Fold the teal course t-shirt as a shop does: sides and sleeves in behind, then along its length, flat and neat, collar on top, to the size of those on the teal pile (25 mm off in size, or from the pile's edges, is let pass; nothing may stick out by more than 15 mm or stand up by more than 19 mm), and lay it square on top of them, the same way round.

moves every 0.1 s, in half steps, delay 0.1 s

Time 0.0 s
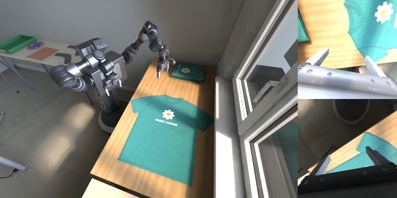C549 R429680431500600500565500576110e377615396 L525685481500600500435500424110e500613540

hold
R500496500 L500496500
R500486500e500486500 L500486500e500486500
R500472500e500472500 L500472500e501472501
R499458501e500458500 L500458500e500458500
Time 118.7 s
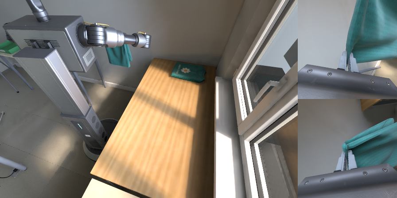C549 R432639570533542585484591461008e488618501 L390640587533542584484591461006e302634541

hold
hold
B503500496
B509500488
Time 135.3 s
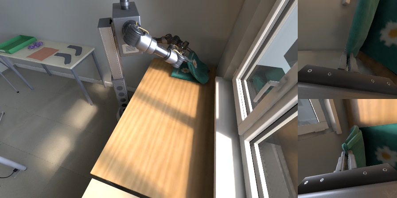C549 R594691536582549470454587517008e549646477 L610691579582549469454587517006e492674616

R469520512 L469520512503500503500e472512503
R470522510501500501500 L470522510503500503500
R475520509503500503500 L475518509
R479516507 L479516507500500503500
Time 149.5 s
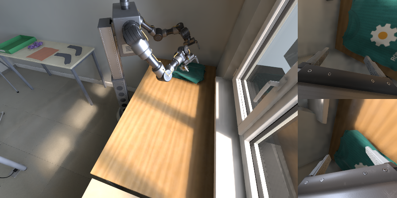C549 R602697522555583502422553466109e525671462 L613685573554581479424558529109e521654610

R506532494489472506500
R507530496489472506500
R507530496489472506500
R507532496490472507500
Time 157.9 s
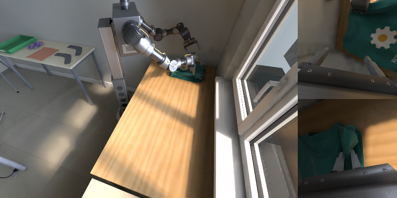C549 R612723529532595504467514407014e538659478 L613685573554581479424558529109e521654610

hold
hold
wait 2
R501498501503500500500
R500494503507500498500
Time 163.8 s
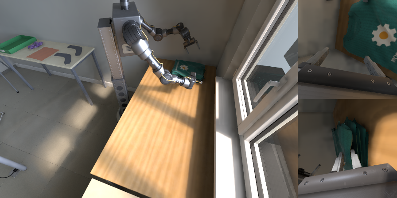C549 R609724521539544581490589456023e526670455 L613685573554581479424558529109e521654610

R487490462499500501500
R490486470496500501500
R494480483490502502500
R497476492482504505500
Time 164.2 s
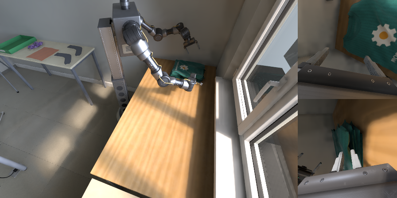C549 R607722513539545580489589455023e522672451 L613685573554581479424558529109e521654610

R500472497473504505500
R499472499469504506500
R499476499469506506500
R501480499470506505500
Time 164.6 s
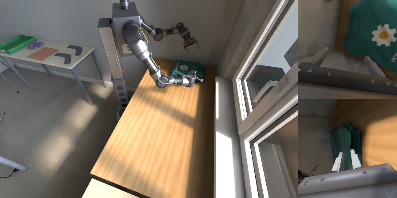C549 R606717512539559570485579441023e519674450 L613685573554581479424558529109e521654610

R503482503472504506500
R506484506472504506500
R509484508472504506500
R509486508472504506500e530484529
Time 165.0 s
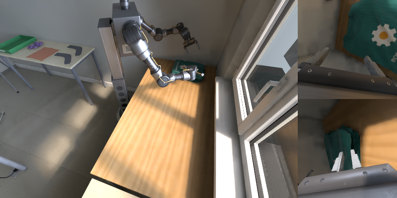C549 R607713512539574555480565427023e522672452 L613685573554581479424558529109e521654610

R511484508472504506500
R513486510470504508500
R517486511470504508500
R517488514470504508500
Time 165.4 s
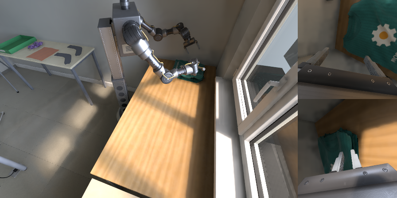C549 R609710514537585537475548416023e529668458 L613685573554581479424558529109e521654610

R519490515469506506500
R520490517469506506500
R521492515470506508500
R522494518473504507500
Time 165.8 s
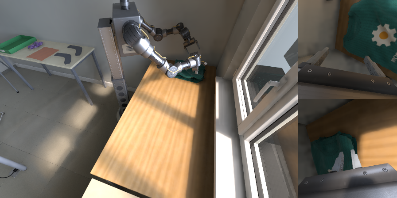C549 R613708517534593517470528409023e538661466 L613685573554581479424558529109e521654610

R519496515475504506500
R516496512479502505500
R511496508486502503500
R507498504492502500500
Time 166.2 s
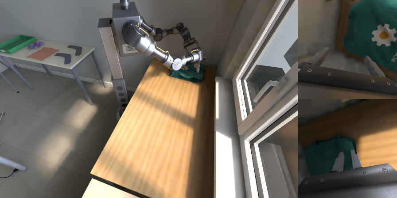C549 R617708520530595500467510406023e545652475 L613685573554581479424558529109e521654610

hold
hold
hold
R500504500 L500504500
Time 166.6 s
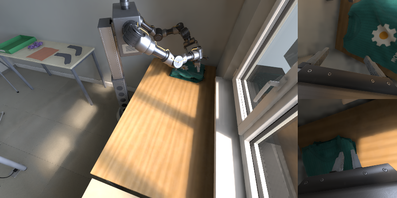C549 R618707521530595496466506406023e547649477 L613685573554581479424558529109e521654610

R500518500e499518501 L500518500e500520497
R500536500e499536501 L497536500e500538497
R500548500e499548501 L499548499e499548499
R501546501e500544503 L503548500e499546501
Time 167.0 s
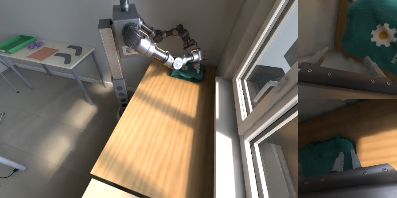C549 R618712521530595496466506406023e547653477 L613690573554581479424558529109e521657610

R500540500e500542503 L501540501e503542500
R497524500e500532503 L499524501e503530500
R497508500500500500500e500514503
Re500500503
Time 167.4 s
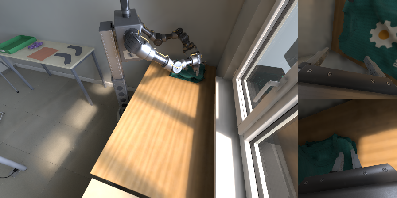C549 R618719521529595496466506406023e547662477 L613697574554581479424558529109e521666610

R500500500
hold
hold
R521502501496500501500
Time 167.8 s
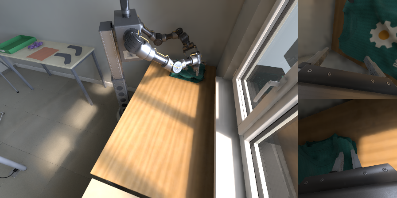C549 R618719521529595496466506406023e547662477 L613697573554581479424558529109e521666610

R537504502493500504497
R538506504493502502500
R527514501496502501500
R513528498497500500500
